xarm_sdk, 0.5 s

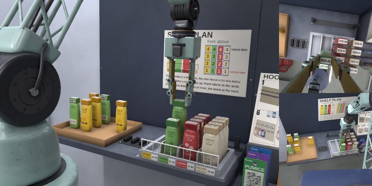R 691 -89 236, 0 0 -100, 0 -100 0, 49. Base. Camera -309 -500 453, 84 51 -18, 52 -86 2
arm.set_servo_cartesian([691.2, -89.1, 235.7, -179.8, 0.1, -0.1])
arm.set_gripper_position(235)
base.move(0.0, 0.0, 0.0)

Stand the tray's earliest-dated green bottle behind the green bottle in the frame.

arm.set_servo_cartesian([682.7, -88.8, 170.1, -179.9, 0.1, -0.1])
arm.set_gripper_position(208)
base.move(-0.1, 0.0, 0.0)
